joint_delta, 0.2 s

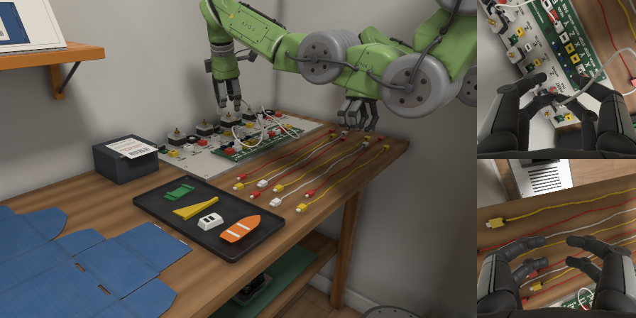R joints 4 -47 88 69 88 -159 -5, 362 -149 62, -13 28 -95, 23 94 25, 27, tips 18 -22 131, 18 22 131, -18 21 131, -18 -21 131. L joints -2 17 69 24 60 -124 16, 640 108 149, 15 -28 -95, -81 51 -28, 38, tips 19 31 146, 18 -23 146, -18 -10 144, -18 6 142. Torso joints 648. Base. Camera -28 831 416, 60 -69 -41, -75 -66 1

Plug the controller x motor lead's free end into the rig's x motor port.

R487505471568427515353499i500500500m500500500r500500500 L524581447440473527596501t500500500i500500500m500518490r500483490 B500500500
